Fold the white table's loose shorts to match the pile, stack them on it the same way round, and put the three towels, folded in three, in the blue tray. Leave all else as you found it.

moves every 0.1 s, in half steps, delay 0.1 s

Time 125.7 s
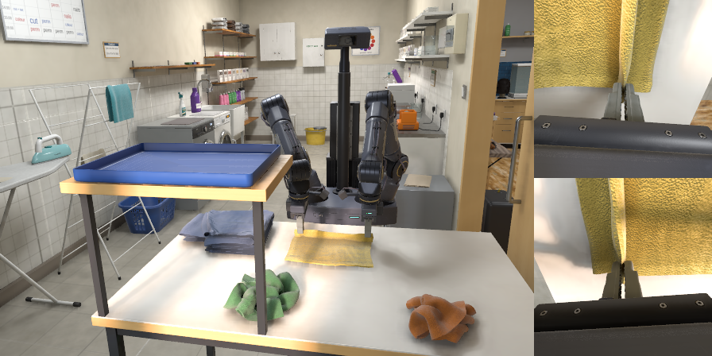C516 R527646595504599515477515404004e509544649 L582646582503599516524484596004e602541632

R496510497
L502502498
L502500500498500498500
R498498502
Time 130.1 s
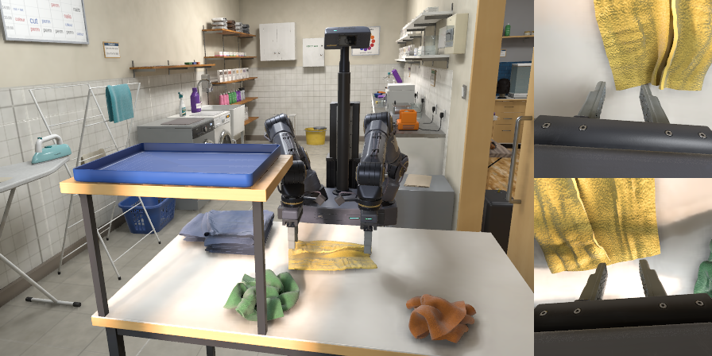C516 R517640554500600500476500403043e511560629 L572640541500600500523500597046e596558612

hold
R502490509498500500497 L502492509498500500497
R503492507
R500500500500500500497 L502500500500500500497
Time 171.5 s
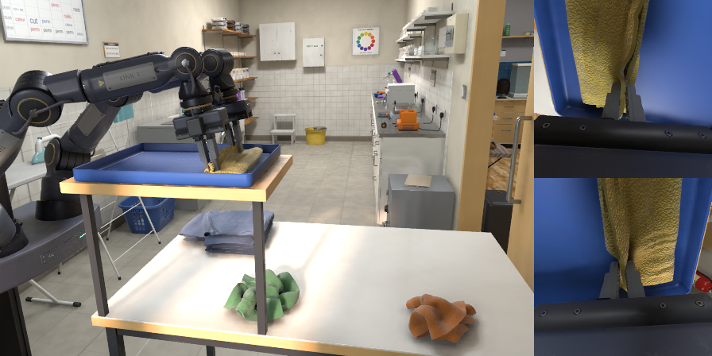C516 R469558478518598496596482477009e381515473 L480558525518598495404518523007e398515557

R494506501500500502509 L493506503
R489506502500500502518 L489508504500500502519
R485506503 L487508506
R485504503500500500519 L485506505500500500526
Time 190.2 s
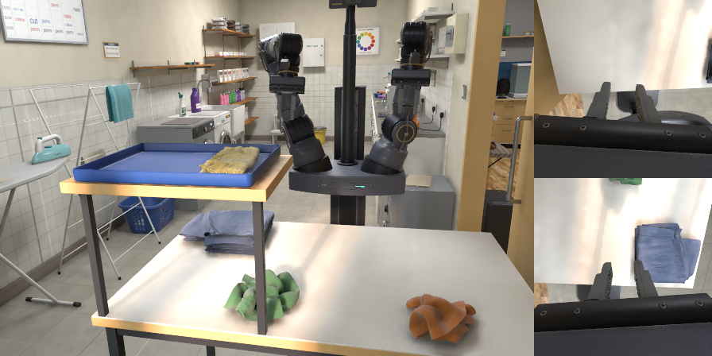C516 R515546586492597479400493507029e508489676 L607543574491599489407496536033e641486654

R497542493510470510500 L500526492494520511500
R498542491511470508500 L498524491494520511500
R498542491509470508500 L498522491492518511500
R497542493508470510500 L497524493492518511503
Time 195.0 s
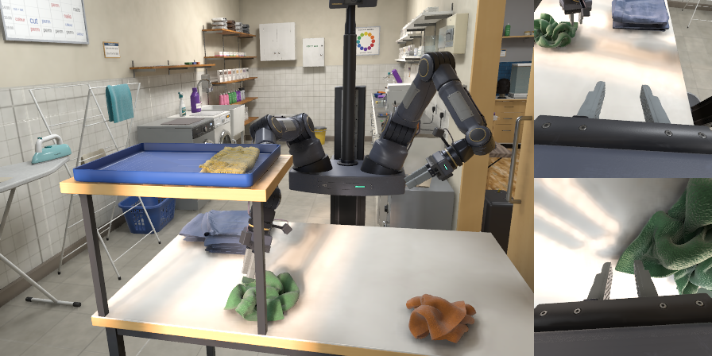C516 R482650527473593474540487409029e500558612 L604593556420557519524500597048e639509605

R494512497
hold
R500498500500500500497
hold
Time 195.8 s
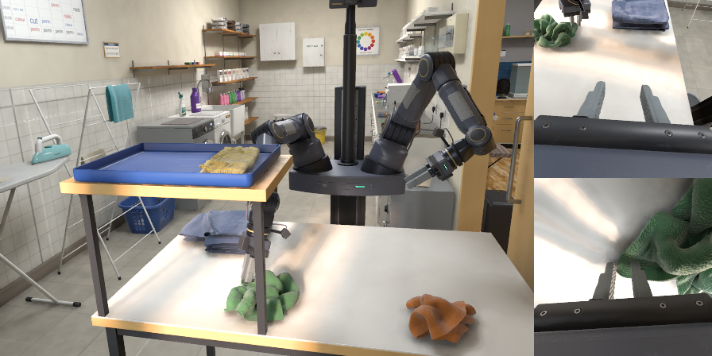C516 R481652525473593475540487409017e500563611 L604593556420557519524500597048e639509605

R499498504500500500497
hold
hold
hold
R502498502500500500497
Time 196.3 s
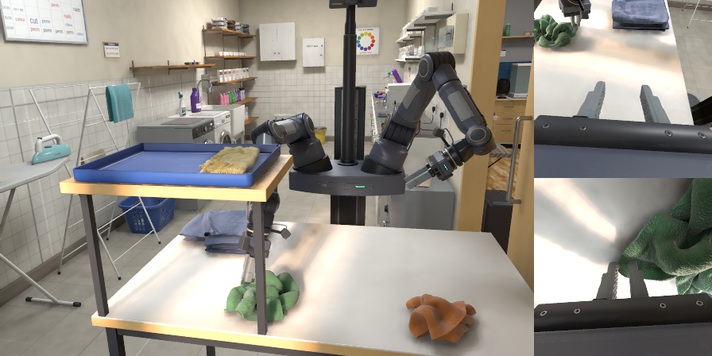C516 R481652525473593475540487409014e500563611 L604593556420557519524500597048e639509605

hold
R500500500500500500497
R500500500
R502500500500500500497
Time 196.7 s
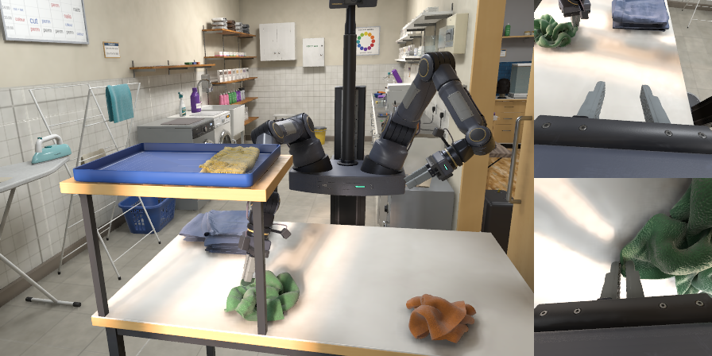C516 R481652525473593475540487409007e501563611 L604593556420557519524500597048e639509605

hold
hold
hold
R507494507
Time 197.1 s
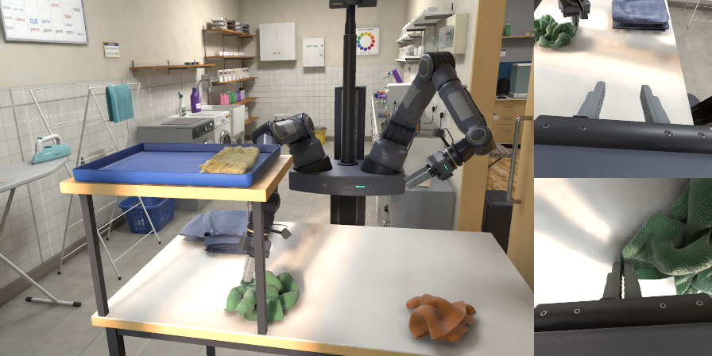C516 R481652525473593475540487409003e501563611 L604593556420557519524500597048e639509605

R514488511500500500506
R525478517
R534470525
R543462533
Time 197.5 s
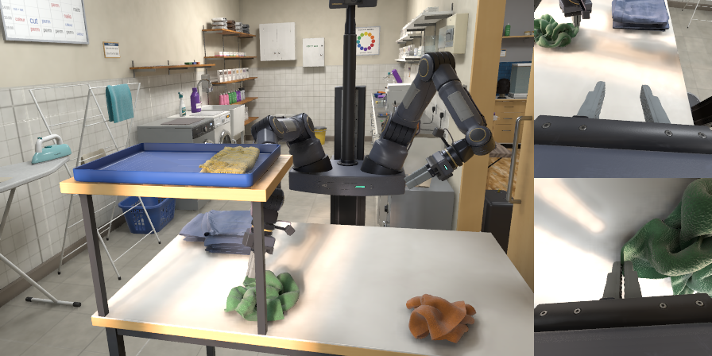C516 R485649527473593475540487409003e501558611 L604593556420557519524500597048e639509605

R549460534
R552458536
R554460537
R554460537
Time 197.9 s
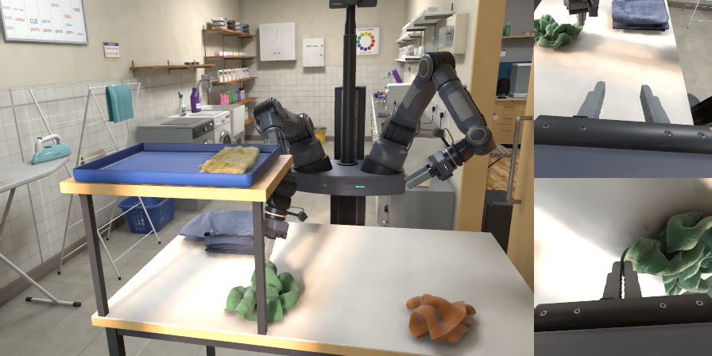C516 R496641535473593474540487409003e503544614 L604593556420557519524500597048e640509605

R554460537e513454515
R554458537
R552458536
R549454534500502498500
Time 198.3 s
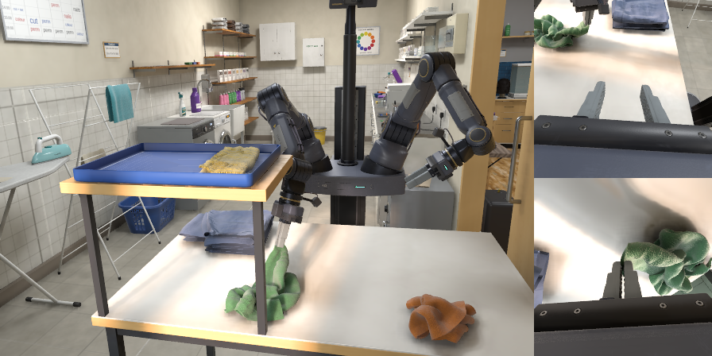C516 R507633542473593475540487409003e506532617 L604593556420557519524500597048e639509605

R549450534501506494500
R545448531500510488500
R543444531501514484500
R539440530501516484500
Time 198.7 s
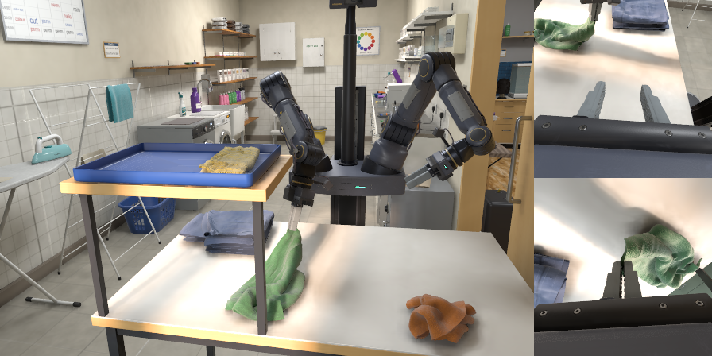C516 R517622549477594476535485407003e509522622 L604593556420557519524500597048e639509605

R537440529503516484500
R537438529503516482500
R538438527501516482500
R538438527501516482500
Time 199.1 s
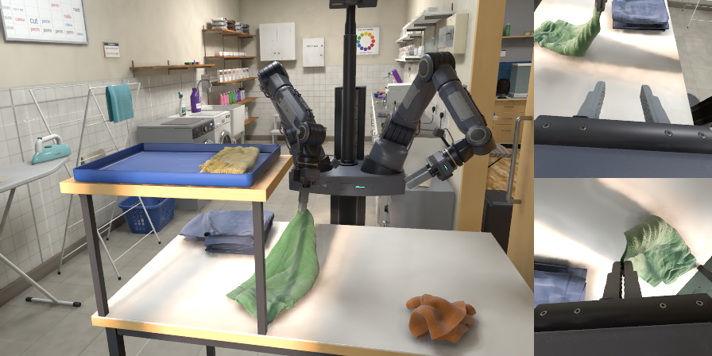C516 R525609555486597480521483404003e508515629 L604593556420557519524500597048e639509605

R538436527501518482500
R534434527501518484500
R530432524501516484500
R525430521502514488500
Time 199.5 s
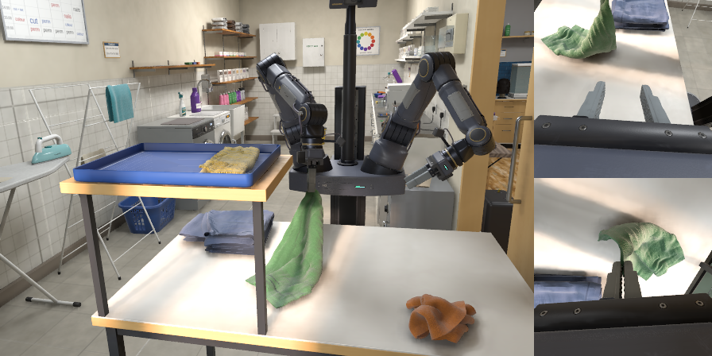C516 R533596560496598482507482402003e507508637 L604593556420557519524500597048e639509605

R519430516501514492500
R514426513501514496500
R508424512500512500500
R504426509500512500500
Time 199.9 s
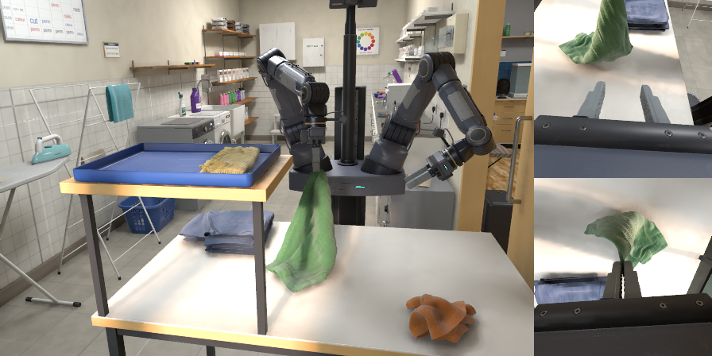C516 R537581563499598483496483402003e507503643 L604593556420557519524500597048e639509605

R502424509500512500500
R503422507500512500500
R503426507500512500500
R502424509500514500500
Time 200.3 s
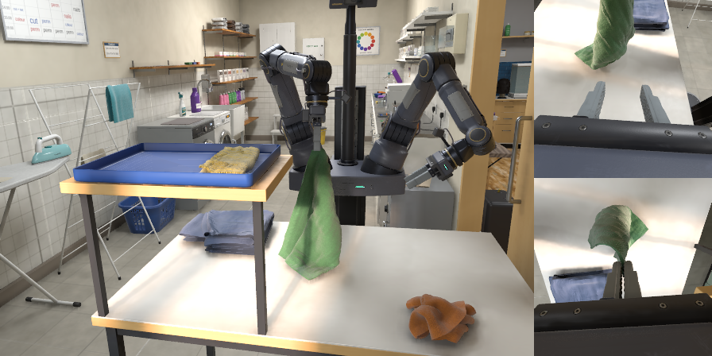C516 R537565564498598483488483402003e509499647 L604593556420557519524500597048e639509605

R500426508500512500500
R502434509500510500500
R501446506500510500500
R501458504500508500500
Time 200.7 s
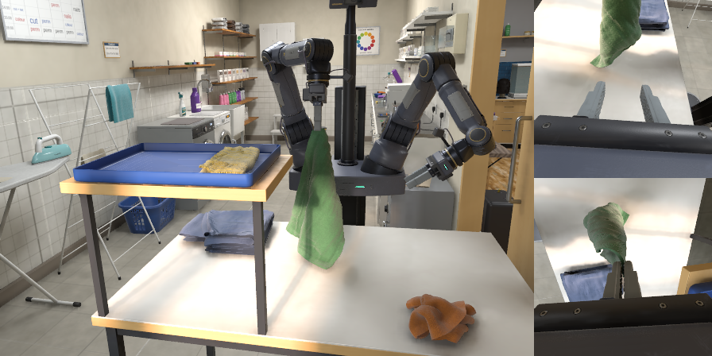C516 R538550566497598483480483404003e512498649 L604593556420557519524500597048e639509605

R499472504
R499486504500502500500
hold
hold
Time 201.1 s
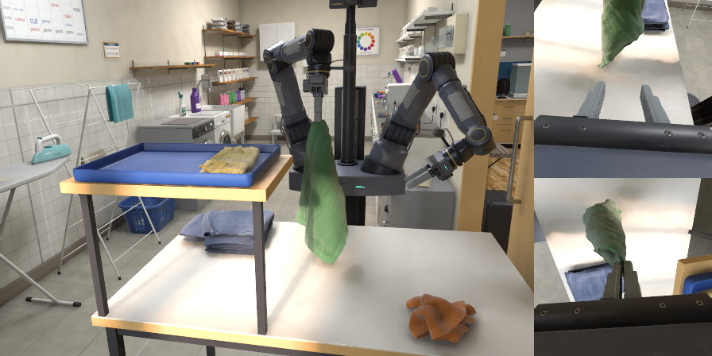C516 R538545566496599483477483404003e513497649 L604593556420557519524500597048e639509605

hold
hold
hold
hold
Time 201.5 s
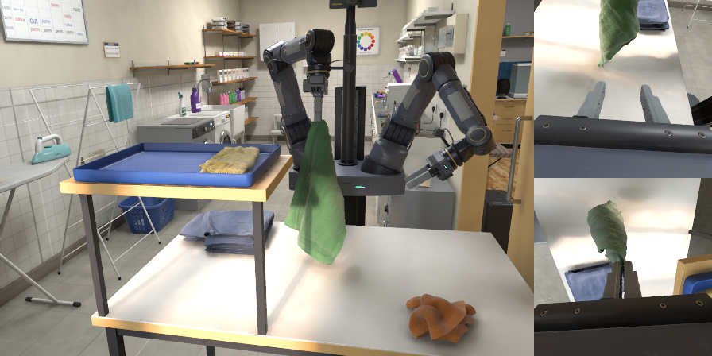C516 R538545566496599483477483404003e513497649 L604593556420557519524500597048e639509605

hold
hold
hold
hold
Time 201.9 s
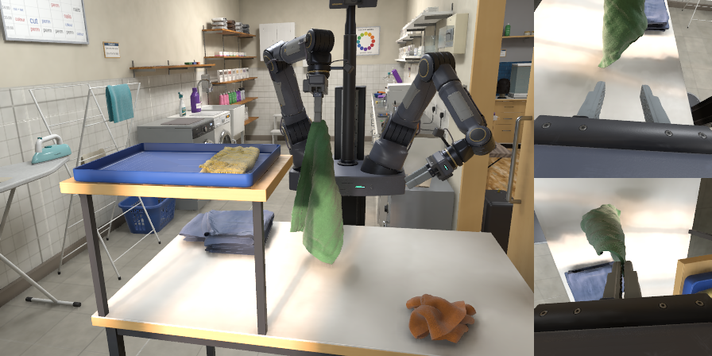C516 R538545566496599483477483404003e513497649 L604593556420557519524500597048e639509605

hold
hold
hold
hold
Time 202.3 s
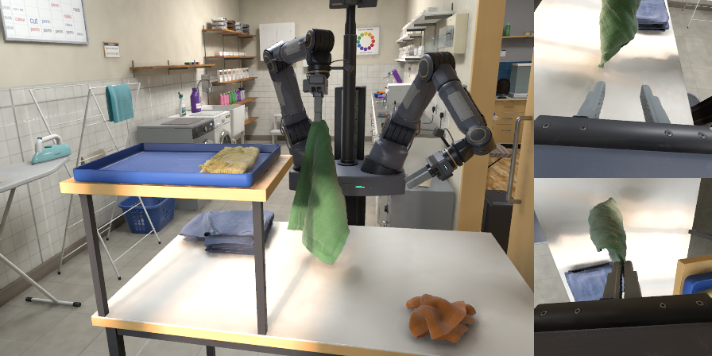C516 R538545566496599483477483404003e513497649 L604593556420557519524500597048e639509605

hold
hold
hold
hold
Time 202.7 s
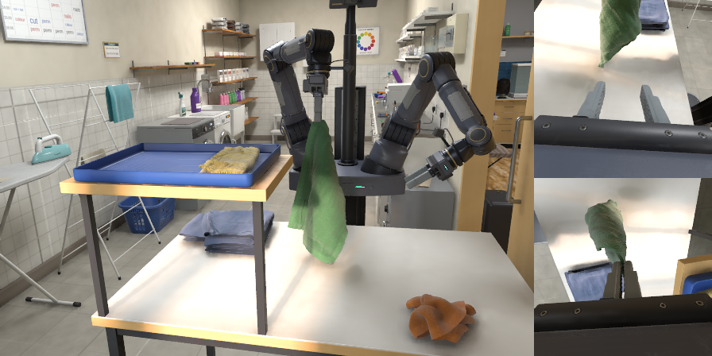C516 R538545566496599483477483404003e513497649 L604593556420557519524500597048e639509605

hold
hold
hold
hold
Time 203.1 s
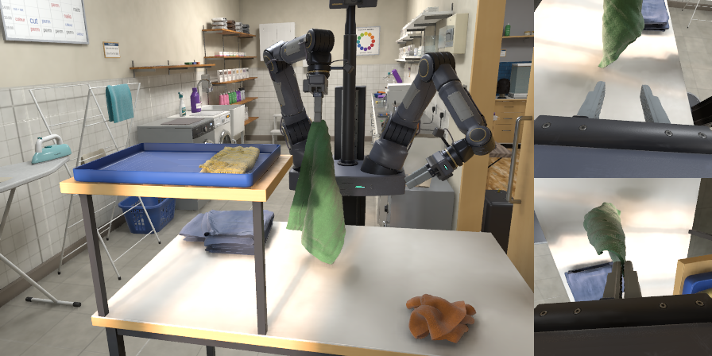C516 R538545566496599483477483404003e513497649 L604593556420557519524500597048e639509605

hold
hold
hold
hold
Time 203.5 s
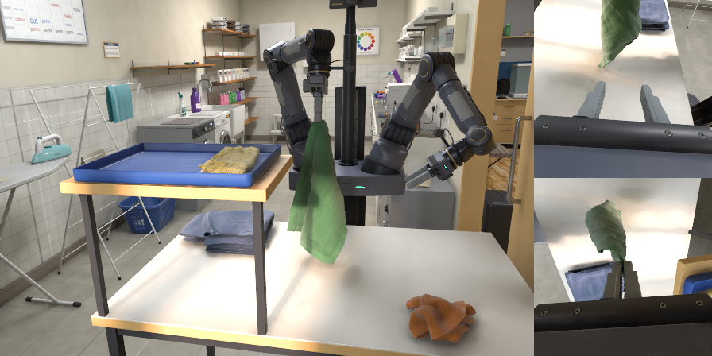C516 R538545566496599483477483404003e513497649 L604593556420557519524500597048e639509605

hold
hold
hold
hold
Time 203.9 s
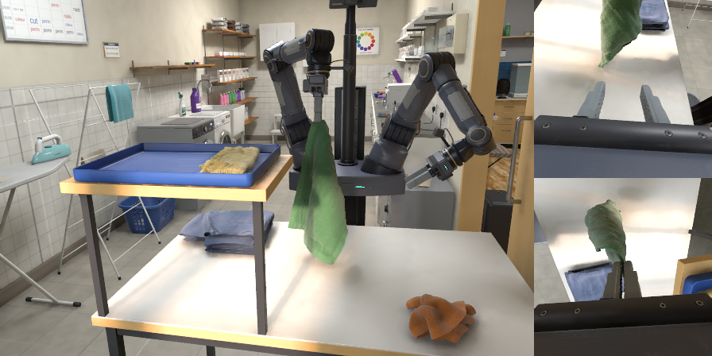C516 R538545566496599483477483404003e513497649 L604593556420557519524500597048e639509605

hold
hold
hold
hold
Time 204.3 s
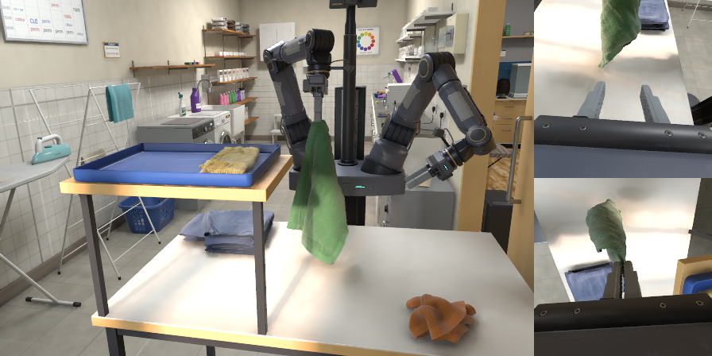C516 R538545566496599483477483404003e513497649 L604593556420557519524500597048e639509605

hold
hold
hold
hold
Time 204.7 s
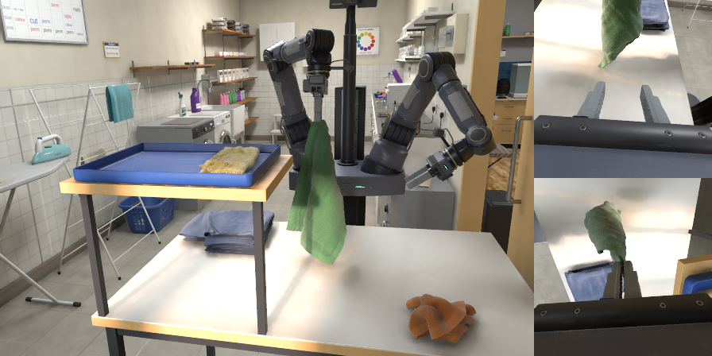C516 R538545566496599483477483404003e513497649 L604593556420557519524500597048e639509605

hold
hold
hold
hold
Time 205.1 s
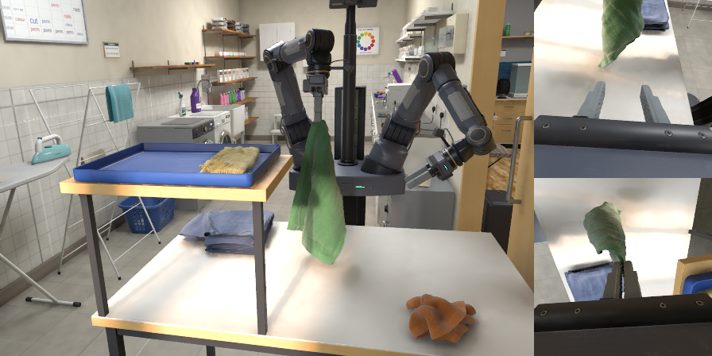C516 R538545566496599483477483404003e513497649 L604593556420557519524500597048e639509605

hold
hold
hold
hold
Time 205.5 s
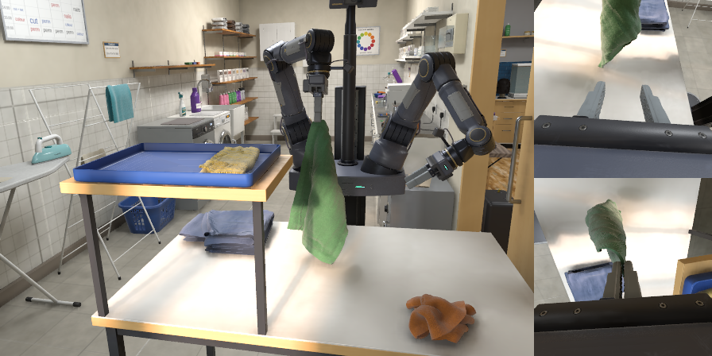C516 R538545566496599483477483404003e513497649 L604593556420557519524500597048e639509605

hold
hold
R498498502500504500500
R498498502500508500500 L497498504
R498496502498514498500 L495498505500498500500
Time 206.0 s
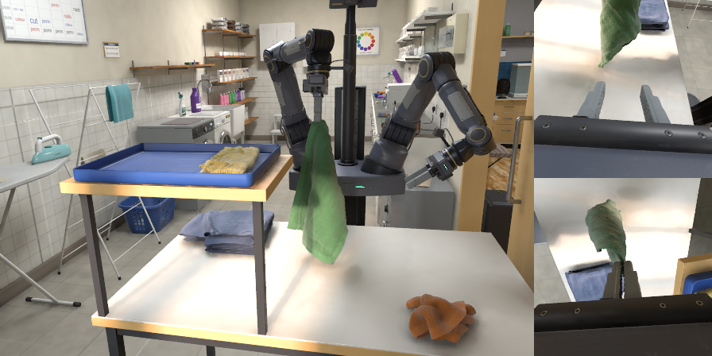C516 R538545566496599483475483405003e513497649 L604593556420557519524500597048e639509605

R499496504498518498500 L493496507500496502500
R499494504499522496500 L491494506500496502500
R500494502501528496500 L490494508500496502500
R498494502501532496500 L490496508500496502500
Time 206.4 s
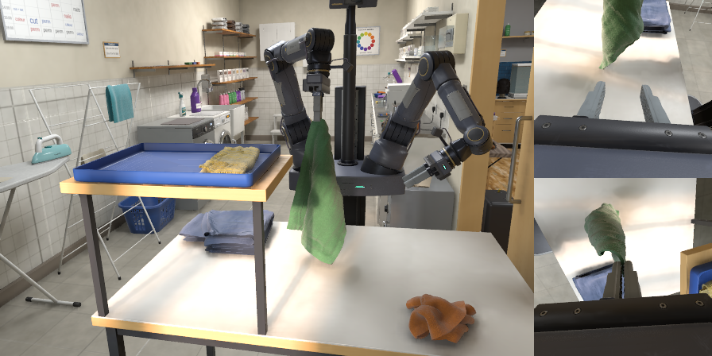C516 R538544566496599483461483409003e514497649 L602593557419556517521501598048e640508606

R498496502499532496500 L490496508500494502500
R498494502499532494500 L488496510502494502500
R498494502499532494500 L488494510502494502500
R498494502499532496500 L488494508500494502500
